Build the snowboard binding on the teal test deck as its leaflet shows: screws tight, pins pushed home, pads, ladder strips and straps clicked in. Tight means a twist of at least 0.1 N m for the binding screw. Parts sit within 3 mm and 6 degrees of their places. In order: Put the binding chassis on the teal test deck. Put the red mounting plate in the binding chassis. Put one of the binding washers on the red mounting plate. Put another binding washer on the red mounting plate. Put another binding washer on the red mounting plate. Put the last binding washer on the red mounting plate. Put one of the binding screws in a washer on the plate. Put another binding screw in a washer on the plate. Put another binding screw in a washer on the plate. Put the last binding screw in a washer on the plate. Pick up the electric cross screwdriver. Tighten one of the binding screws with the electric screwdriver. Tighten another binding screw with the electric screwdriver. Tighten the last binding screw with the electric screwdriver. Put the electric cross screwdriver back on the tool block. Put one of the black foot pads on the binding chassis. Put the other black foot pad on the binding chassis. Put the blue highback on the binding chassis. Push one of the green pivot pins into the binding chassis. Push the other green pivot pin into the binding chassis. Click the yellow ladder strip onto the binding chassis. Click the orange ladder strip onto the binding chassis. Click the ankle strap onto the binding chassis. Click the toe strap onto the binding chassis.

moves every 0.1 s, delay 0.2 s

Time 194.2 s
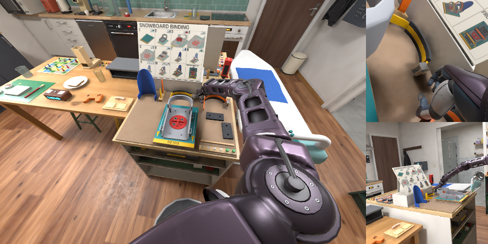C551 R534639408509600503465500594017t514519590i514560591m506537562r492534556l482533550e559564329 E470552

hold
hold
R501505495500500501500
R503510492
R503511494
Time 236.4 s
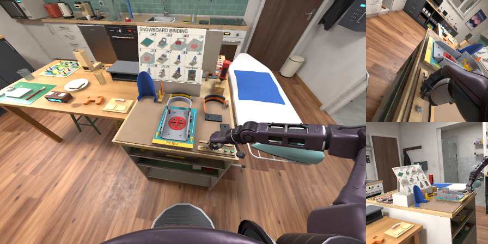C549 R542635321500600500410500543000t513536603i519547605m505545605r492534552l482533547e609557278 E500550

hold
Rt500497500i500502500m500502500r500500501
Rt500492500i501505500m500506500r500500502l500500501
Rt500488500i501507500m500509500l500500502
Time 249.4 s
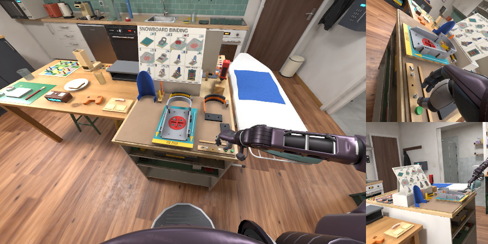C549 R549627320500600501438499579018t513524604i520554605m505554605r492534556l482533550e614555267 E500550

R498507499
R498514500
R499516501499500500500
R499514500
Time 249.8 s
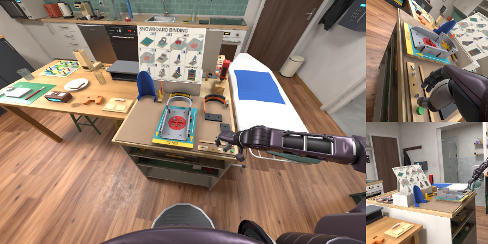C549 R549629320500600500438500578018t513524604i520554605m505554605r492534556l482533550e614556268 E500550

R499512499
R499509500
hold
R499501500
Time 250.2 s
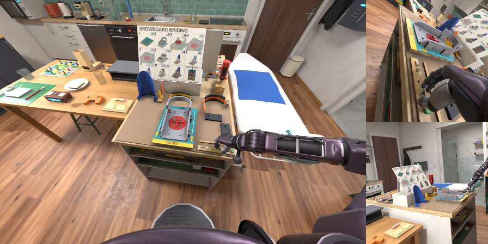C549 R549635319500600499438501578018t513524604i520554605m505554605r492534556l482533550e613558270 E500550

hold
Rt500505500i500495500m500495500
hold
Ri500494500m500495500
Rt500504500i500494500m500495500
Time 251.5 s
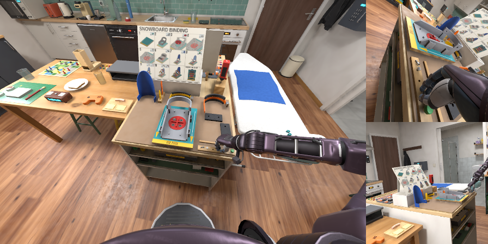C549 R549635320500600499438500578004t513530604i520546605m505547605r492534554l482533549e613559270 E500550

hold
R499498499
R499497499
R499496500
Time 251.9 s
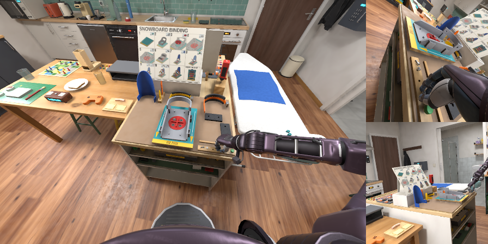C549 R549635320500600499438500578004t513530604i521546605m505547605r492534552l482534547e613559270 E500550

R499497500
R499498499
hold
hold
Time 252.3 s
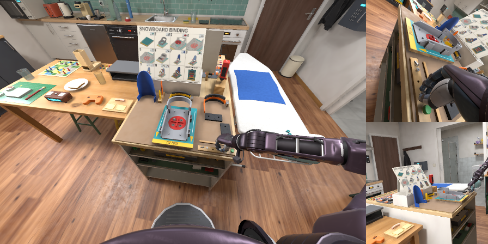C549 R549634320500600499438500578004t513530604i521546605m505547605r492534552l482534547e613559270 E500550

hold
R499497500
R499494500
R499491500
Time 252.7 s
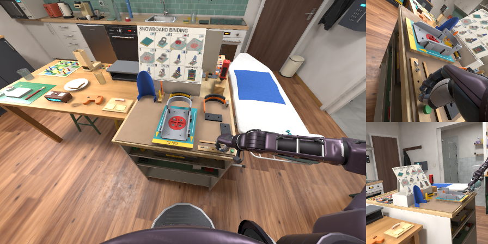C549 R549634320500600499438500578004t513530604i521546605m505547605r492534552l482534547e613558270 E500550

R498489500
R497486501e501490500
R495483503501499500500
R490484509501498500500
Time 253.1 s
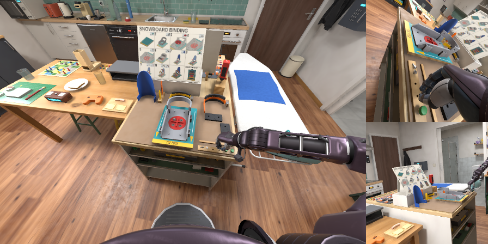C549 R549630320500600499438500578004t513530604i521546605m505547605r492534552l482534547e614557269 E500550

R484486514501497501500
R479486520502496501500
R477486522502495501500
R476486523502495501500
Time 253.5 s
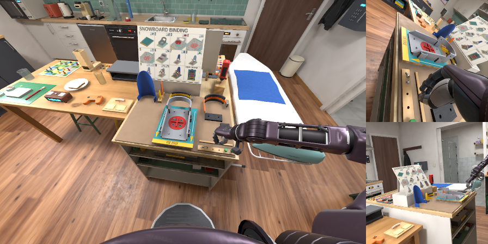C549 R543623326499600502435498576004t513530604i521546605m505547605r492534552l482534547e611552275 E500550

R476487523502496502500
R475488523502496501500
R475489523502496501500
R474489523502495501500e478490523
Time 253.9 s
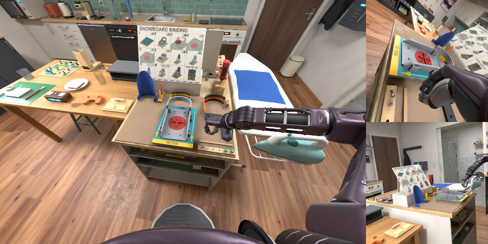C549 R534618335497600504430495572004t513530604i521546605m505547605r492534552l482534547e606550283 E500550

R474490523502495500500e474489524
R473492524501495500500
R473495524500496500500
R473496523500496499500
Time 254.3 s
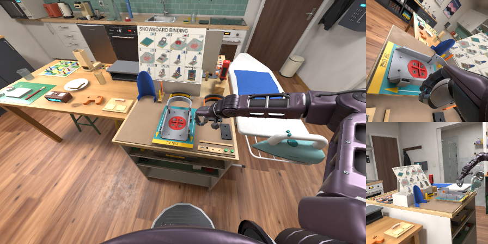C549 R523614345496600505425493566004t513530604i521546605m505547605r492534552l482534547e596546293 E500550

R473499523500495499500
R472501523499495498500m500499500r499500499
R473504522498496498500
R476507519498497498500
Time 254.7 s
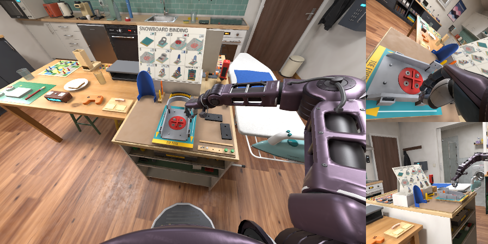C549 R511613357497600503420496560004t513530604i521546605m505547605r492534552l482534547e580545304 E500550

R480510515498497498500
R487513509
R493516504500499499500
R498517501
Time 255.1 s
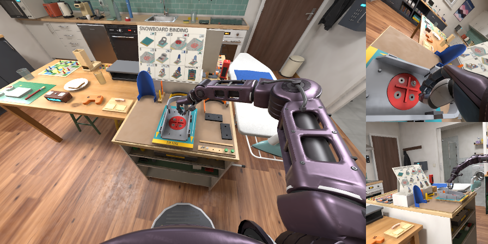C549 R503617363500600500418500557004t513530604i521546605m505547606r491534552l482534547e571550309 E500550

R499514499
R499508499
hold
hold
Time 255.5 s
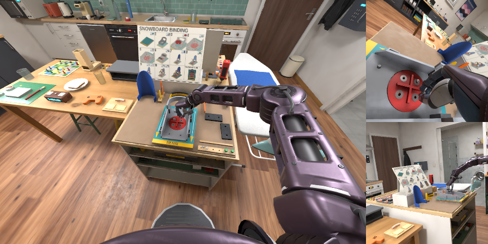C549 R502623364500600500418500557004t513530604i521546605m505547606r491534552l482534547e568555310 E500550

hold
hold
R500504500e497498501
R500508500e497503501
R499508500
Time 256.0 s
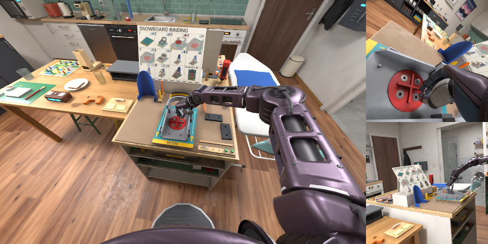C549 R502624364500600500418500557004t513530604i521546605m505547606r491534552l482534547e568556310 E500550

R499506500
R499504499
R499504498
R499502499
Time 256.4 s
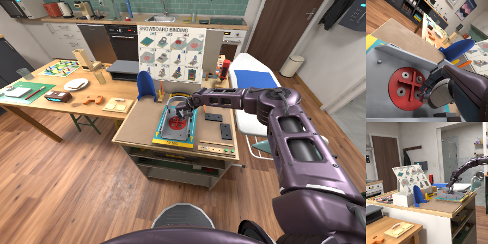C549 R502627365500600500418500557004t513530604i521546605m505547606r491534552l482534547e567557310 E500550

hold
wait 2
R499500499
R499501499
hold
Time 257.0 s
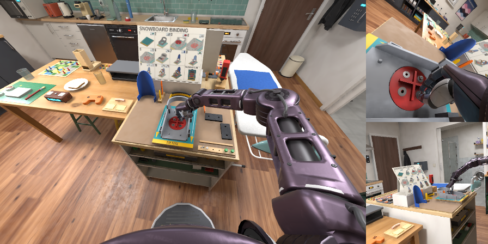C549 R502628365500600500418500557004t513530604i521546605m505547606r491534552l482534547e566558310 E500550

hold
hold
R499501499
R499503499t501502499i499499500m500498499
Rt500501500i500499500m500499500
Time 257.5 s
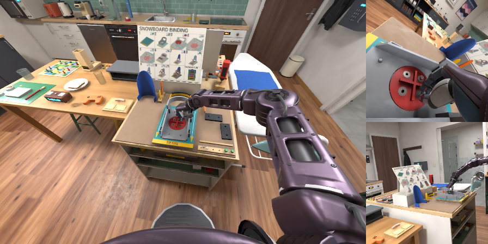C549 R502629365500600500418500557004t513530604i521546605m505547606r491534552l482534547e566558310 E500550

Rt500499500i500501500m500501500
Rt500497500i500503500m500504500
Rt500496500i500505500m500505500
Rt500496500
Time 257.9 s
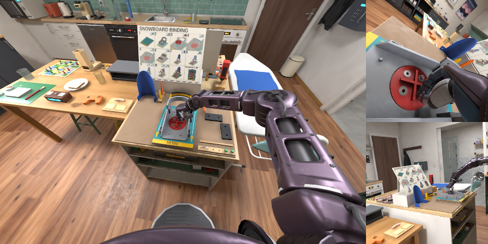C549 R502629365500600500418500557005t513529604i521546605m505547606r491534552l482534547e566559310 E500550

Rt500498500i500504500m500503500r500500501l500500501
Rr500500502l500499502
hold
Ri500502500r500500502
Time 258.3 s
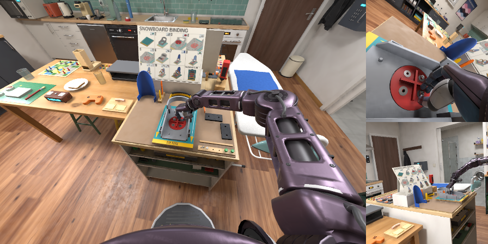C549 R502629365500600500418500557014t513526604i520552605m505553606r491534553l482534548e566559310 E500550

hold
R499500499
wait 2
R499494499
R499487499i500502500
R499478499i500501500
R499473499i500499500l501500501
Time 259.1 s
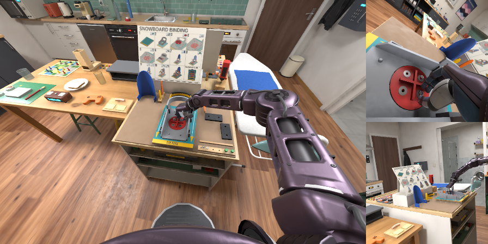C549 R503628365500600500418500557015t513525604i520553605m505553606r491534554l481533549e566559310 E500550

R499474499i500499500r500500501
R499479499
R499487499e501489499
hold
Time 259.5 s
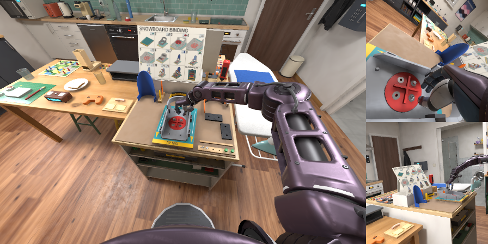C549 R503618365500600500418500557015t513525604i520553605m505553606r491534555l482533550e568553310 E500550

hold
hold
hold
Rt499496501i499505501m500497498
Rt499486502i498517502m499488487
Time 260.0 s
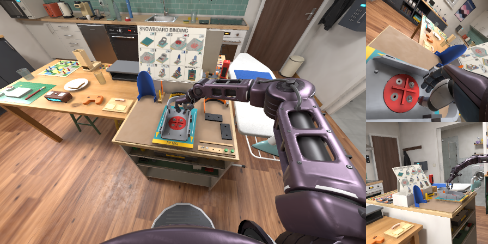C549 R503616365500600500418500557015t513525604i520553605m505553606r491534555l482533550e568550310 E500550

Rt499473501i497528501m499483472
Rt500469498i495529498m500488466
Rt501476497i495520497m501497473
Ri496510497m501500485
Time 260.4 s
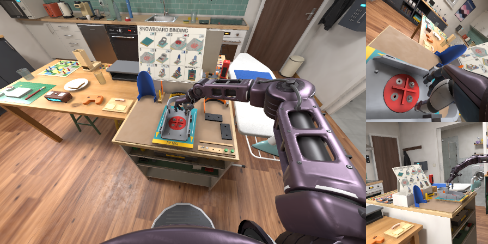C549 R503616365500600500418500557036t512508606i518574607m504538586r491534555l482533550e568550310 E500550

Rm501499493
Rm500499496
R499499499t500505501i499495501
R497494499501502502500t500510499i499489496
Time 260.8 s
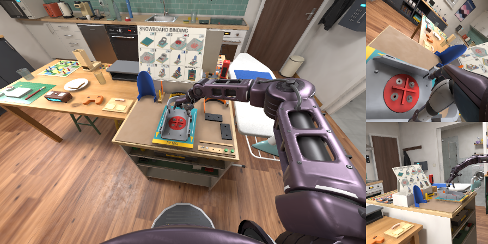C549 R503616365500600500418500557060t513489603i513588604m505536564r491534555l482533550e568550310 E500550

R497488498502505504500t500512495i500488492
R500485494502508506500t500513489i500490489
R504484490501510507500t500512488i501491489
R507489489499509506500t500512491i500490493
